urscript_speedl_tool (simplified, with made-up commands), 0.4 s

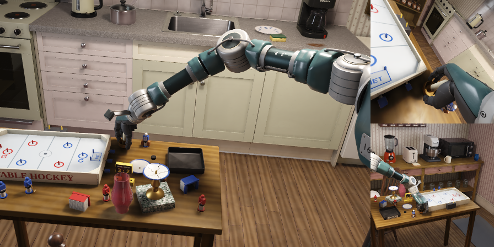R -158 744 1125, 0 100 0, -52 0 86, 39, tips 17 17 125, 25 70 126, 5 71 126, -10 43 56, -22 42 51. Camera 770, 4 50 86, 100 -7 0

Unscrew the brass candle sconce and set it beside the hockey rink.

speedl(in_tool([0.000, -0.002, -0.122, 0.00, 0.00, 0.00]), a=5)
rq_move(122)
set_thumb([-0.001, -0.018, 0.000])
set_index([0.000, 0.023, 0.001])
set_middle([0.000, 0.023, 0.001])
set_ring([0.000, -0.003, 0.004])
set_little([-0.001, -0.003, 0.002])
